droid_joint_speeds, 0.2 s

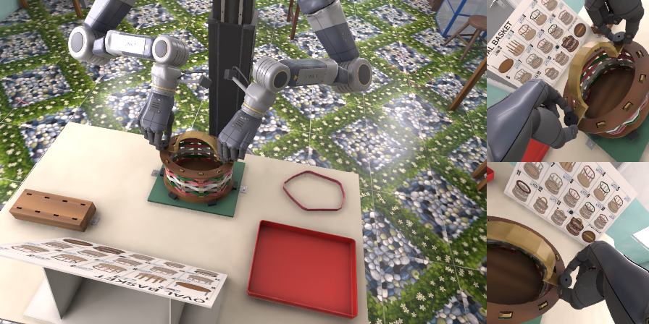R joints 44 39 -98 115 3 -94 72, 416 -88 150, 0 0 -100, 99 -17 0, 8, tips 15 30 124, 16 64 125, 6 43 70, -10 40 62, -21 40 56. L joints 63 38 -98 115 28 -70 19, 419 95 150, 0 0 -100, -87 50 0, 10, tips 13 -29 124, 15 -63 125, 6 -44 70, -10 -40 61, -21 -40 55. Torso joints 660. Base. Camera 977 170 813, -63 -5 -77, -16 98 7

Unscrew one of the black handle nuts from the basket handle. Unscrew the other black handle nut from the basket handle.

[0.74, 0.62, -0.45, 0.14, 0.95, 1.39, -1.32, 1.00, 0.000, 0.000, 0.000, 0.000, 0.000, 0.000, 0.000, 0.001, -0.009, 0.000, 0.000, -0.006, -0.003, -0.001, -0.006, -0.40, -0.74, 0.14, 0.09, -1.61, -0.92, 1.53, 1.00, 0.005, -0.005, 0.000, 0.001, 0.006, 0.001, 0.000, -0.001, -0.013, 0.001, -0.002, -0.013, 0.000, 0.000, 0.000, 0.001, 0.000, 0.000, 0.00]
